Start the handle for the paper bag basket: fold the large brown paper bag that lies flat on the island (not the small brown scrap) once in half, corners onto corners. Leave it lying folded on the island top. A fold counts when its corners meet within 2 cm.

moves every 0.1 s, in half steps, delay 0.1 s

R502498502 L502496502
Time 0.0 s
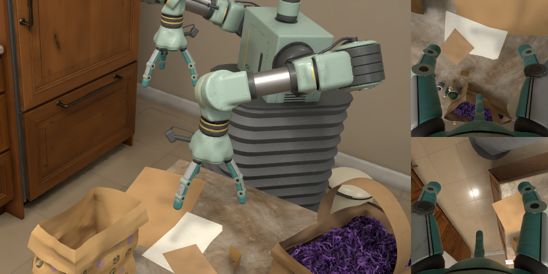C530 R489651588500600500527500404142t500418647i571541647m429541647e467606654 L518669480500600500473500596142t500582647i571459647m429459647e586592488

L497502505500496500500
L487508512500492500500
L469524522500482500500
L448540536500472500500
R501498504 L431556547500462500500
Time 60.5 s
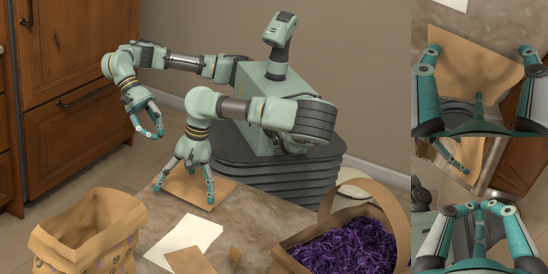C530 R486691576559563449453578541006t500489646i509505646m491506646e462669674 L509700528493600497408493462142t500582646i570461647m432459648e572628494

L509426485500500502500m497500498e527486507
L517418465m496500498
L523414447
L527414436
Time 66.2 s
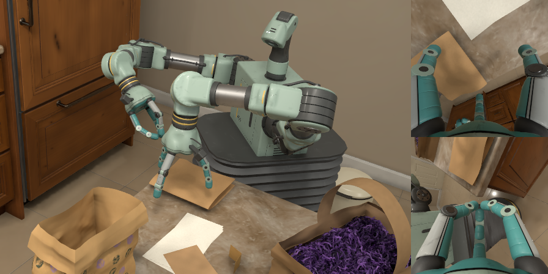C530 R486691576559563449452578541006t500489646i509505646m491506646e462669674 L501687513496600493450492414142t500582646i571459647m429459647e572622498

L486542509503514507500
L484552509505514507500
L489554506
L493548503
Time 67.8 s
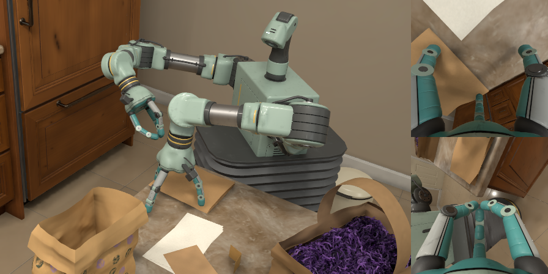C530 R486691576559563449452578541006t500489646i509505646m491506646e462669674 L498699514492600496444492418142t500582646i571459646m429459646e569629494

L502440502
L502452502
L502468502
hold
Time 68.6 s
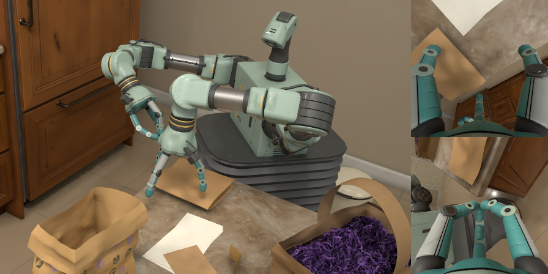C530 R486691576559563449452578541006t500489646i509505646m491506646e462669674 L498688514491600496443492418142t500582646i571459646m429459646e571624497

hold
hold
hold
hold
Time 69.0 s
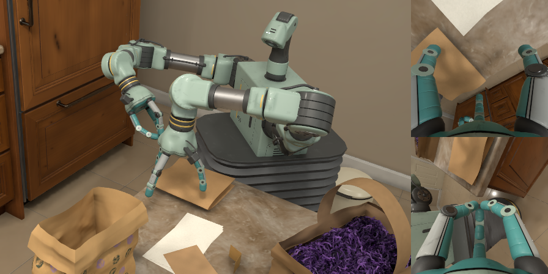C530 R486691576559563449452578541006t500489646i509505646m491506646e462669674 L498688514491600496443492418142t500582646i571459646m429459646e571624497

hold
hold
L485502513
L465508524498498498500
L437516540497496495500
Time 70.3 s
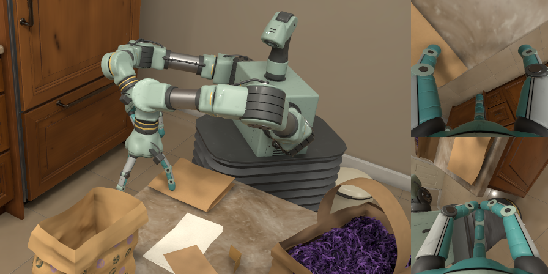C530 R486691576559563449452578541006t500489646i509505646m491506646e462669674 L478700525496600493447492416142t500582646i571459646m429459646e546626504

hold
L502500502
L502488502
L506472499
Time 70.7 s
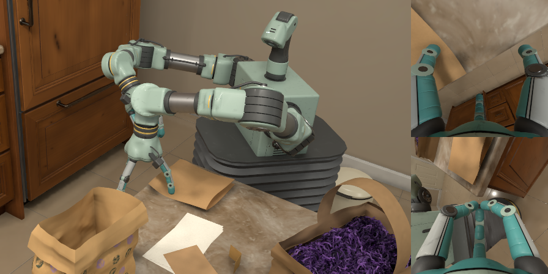C530 R486691577559563449452578541006t500489646i509505646m491506646e462669674 L478702525496600493447492416142t500582646i571459646m429459646e545628503

L513458495
L538460483
L559472471
L562498467
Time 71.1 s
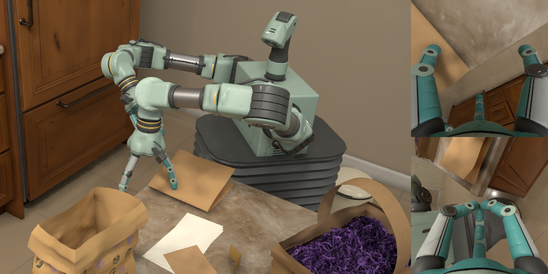C530 R486691576559563449453578541006t500489646i509505646m491506646e462669674 L481697523496600493447492416142t500582646i571459646m429459646e548626503

L550520473
L530532484e515526475
L514532493
L504524499
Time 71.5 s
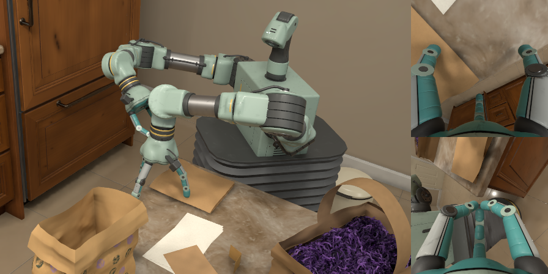C530 R486691576559563449452578541006t500489646i509505646m491506646e462669674 L489699519496600493447492416142t500582646i571459646m429459646e556627499

L502514502
L502500502
L502490502
L502476500
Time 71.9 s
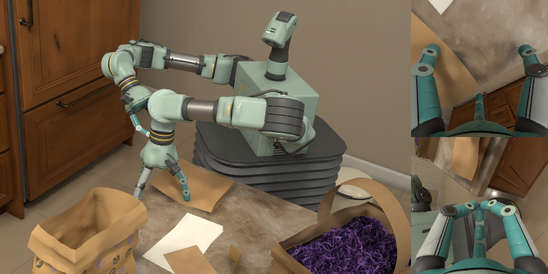C530 R486691576559563449452578541006t500489646i509505646m491506646e462669674 L489702519496600493447492416142t500582646i572459646m429459646e556629497

L502460500i499499500
L506444499
L513434496
L532428484i501500500
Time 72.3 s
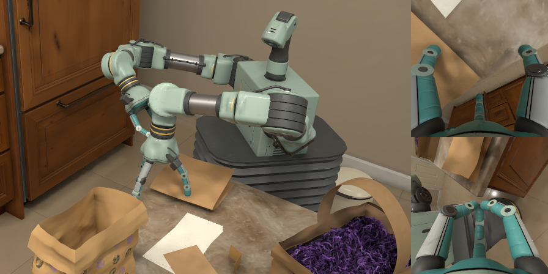C530 R486691576559563449452578541006t500489646i509505646m491506646e462669674 L489696518496600493447492416142t500582646i570459646m429459646e557627498

L550430473
L553440470
L546456475
L529474486
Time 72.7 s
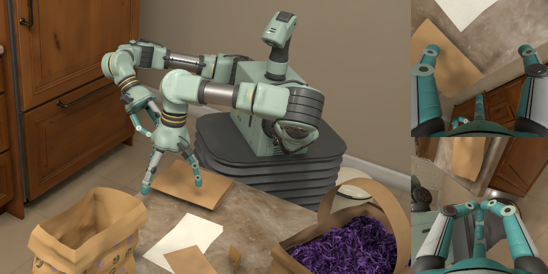C530 R486691576559563449452578541006t500489646i509505646m491506646e462669674 L496686514495600494447492416142t500582646i572459646m429459646e565623499

hold
L506494499
hold
hold
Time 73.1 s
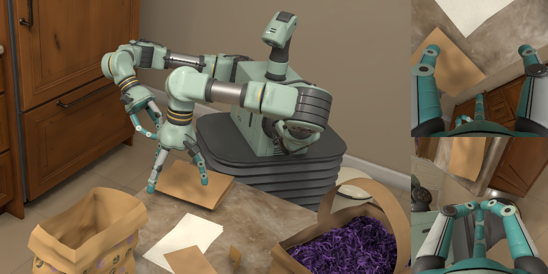C530 R486691576559563449452578541006t500489646i509505646m491506646e462669674 L498684513496600493447492416142t500582646i571459646m429459646e569623498

hold
hold
hold
hold
L514510503500492500500e502514490
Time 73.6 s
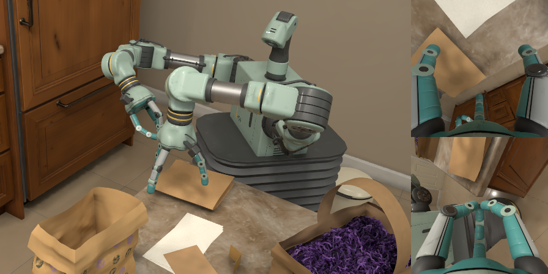C530 R486691576559563449452578541006t500489646i509505646m491506646e462669674 L498684512496600493447492416142t500582646i571459646m429459646e569623498

L527526499500484500500e512522482
L541546498500476500500e522534472
L546560497500474500500e522538470
L535566497500480500500e514538472
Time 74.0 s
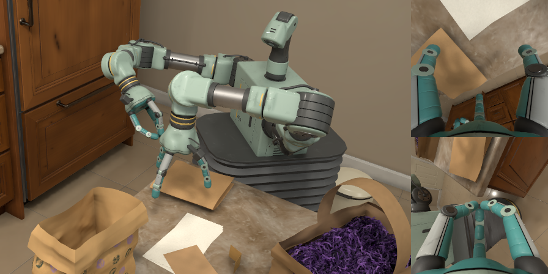C530 R486691576559563449452578541006t500489646i509505646m491506646e462669674 L501687512496600493452492412142t500582646i571459646m429459646e571625496

L521564498e500536478
L508554500500494500500
L502540500
L502528500
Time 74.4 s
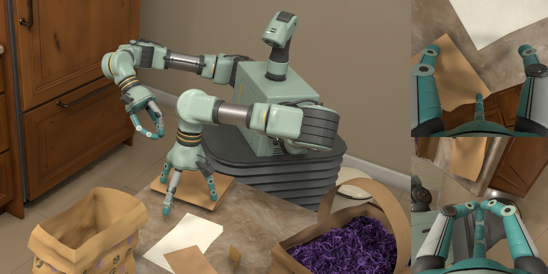C530 R486691576559563449452578541006t500489646i509505646m491506646e462669674 L505698511497600493460492409142t500582646i571459646m429459646e573631492

L502516500
hold
hold
L500494502m500501500
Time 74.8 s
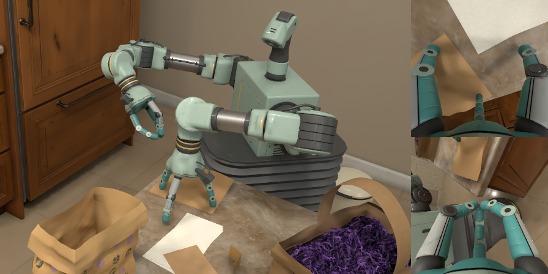C530 R486691576559563449452578541006t500489646i509505646m491506646e462669674 L505702511497600493461492408142t500582646i571458646m429458646e573633491

L500486502i499501500
L502470502
L502454502
L502438502
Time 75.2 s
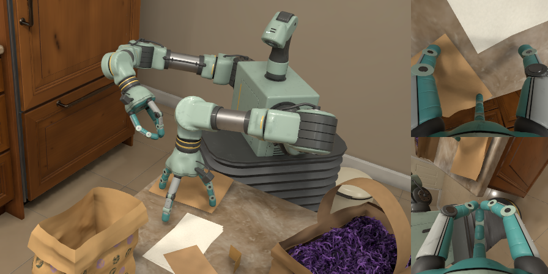C530 R486691576559563449452578541006t500489646i509505646m491506646e462669674 L505700511497600493461493408142t500582646i571459646m429459646e573632491

L502430502
L502434502i501500500
L504446503
L502466502
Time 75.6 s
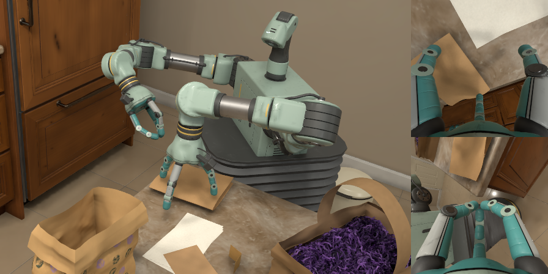C530 R486691576559563449452578541006t500489646i509505646m491506646e462669674 L505691511497600493461492408142t500582646i571459646m429459646e574627494

L502482502
hold
hold
hold
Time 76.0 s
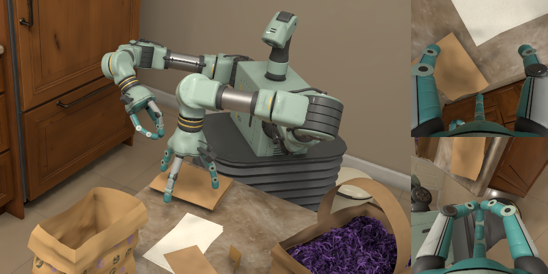C530 R486691576559563449452578541006t500489646i509505646m491506646e462669674 L505687511497600493461492408142t500582646i571459646m429459646e575625495

hold
R494496509t500491500i508504500m492504500 L508488502
R487496516t500483500i515509500m485508500 L516480499
R472496529t500476500i521512500m479512500 L531460496e527496499
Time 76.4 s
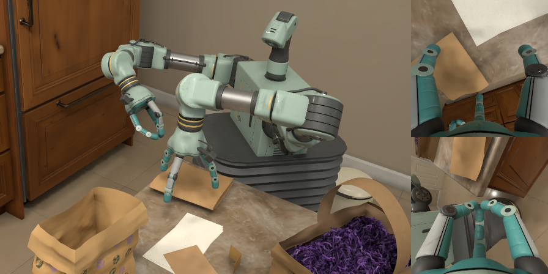C530 R486691576559563449452578541009t500487647i511506646m490507646e462669674 L505687511497600493461492408142t500582646i571459646m429459646e575625496

R459498541t500475500i523514500m476513500 L546444495e540494502
R447498551t500474500i524514500m476514500 L556430493
R442498556t500474500i524514500m476514500 L563424492
R440498557t500474500i524514500m476514500 L563422490
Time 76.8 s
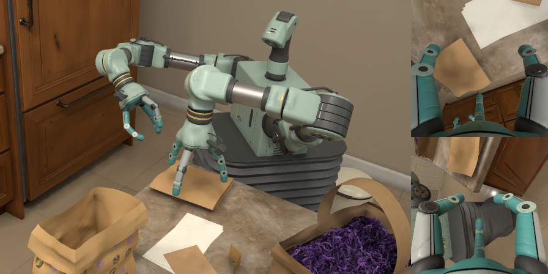C530 R480691581559563449452578541070t500456647i537521647m463521647e462669678 L511679510497600493461492408142t500582646i571459646m429459646e581625496

R440498557t500474500i524514500m476514500 L563422490
R442498558t500479499i519511499m481511499 L563424490
R444498554t500489499 L561426492
R454498544t500495500 L550440494
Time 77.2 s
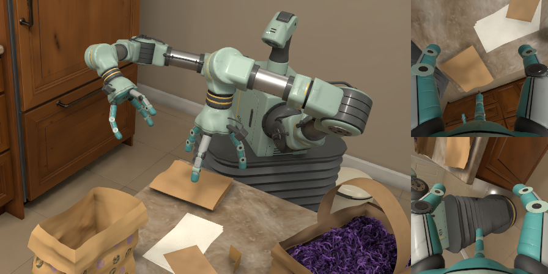C530 R470691590559562449453578541138t500422647i567538647m434538647e462669684 L521668508496600493461492408142t500582646i571459646m429459646e591622499

R467498532t500499500 L538454495
R482498519
L510486500
hold
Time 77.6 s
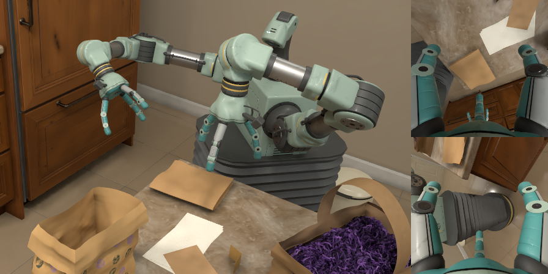C530 R463691596559563449452578541142t500418647i571541646m430541646e462668686 L528660507497600493461492408142t500582646i571459646m429459646e597619502

hold
hold
hold
hold
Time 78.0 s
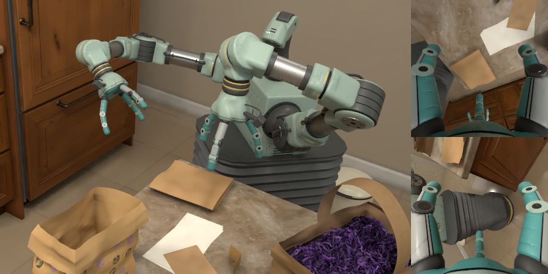C530 R463691596559563449452578541142t500418647i571541646m430541646e462668686 L528659507497600493461492408142t500582646i571459646m429459646e597619502

hold
hold
hold
hold
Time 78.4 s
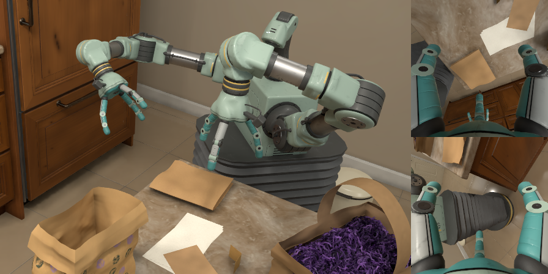C530 R463691596559563449452578541142t500418647i571541646m430541646e462668686 L528659507497600493461492408142t500582646i571459646m429459646e597619502

done
